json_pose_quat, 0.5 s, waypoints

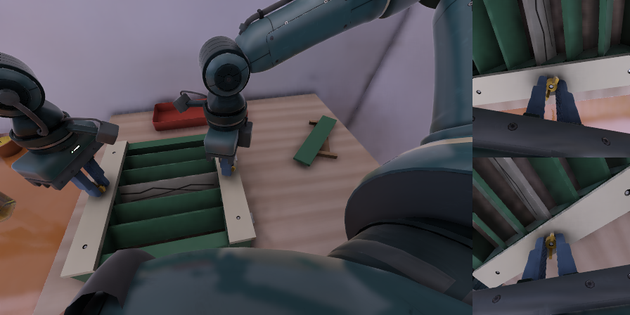R 344 -144 78, 0 0 -100, 79 -62 0, 15. L 417 105 79, 0 0 -100, -78 62 0, 15. Base. Head -28 48. Camera 99 -36 398, 60 -31 -74, -46 -89 0
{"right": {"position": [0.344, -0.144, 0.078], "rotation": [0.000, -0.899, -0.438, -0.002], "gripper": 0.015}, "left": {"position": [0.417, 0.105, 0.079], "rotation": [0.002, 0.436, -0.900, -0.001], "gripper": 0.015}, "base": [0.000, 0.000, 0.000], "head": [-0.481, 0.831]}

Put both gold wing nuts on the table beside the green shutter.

{"right": {"position": [0.345, -0.144, 0.081], "rotation": [0.000, -0.708, -0.706, -0.002], "gripper": 0.000}, "left": {"position": [0.418, 0.104, 0.081], "rotation": [0.002, 0.704, -0.710, 0.000], "gripper": 0.000}, "head": [-0.479, 0.829]}
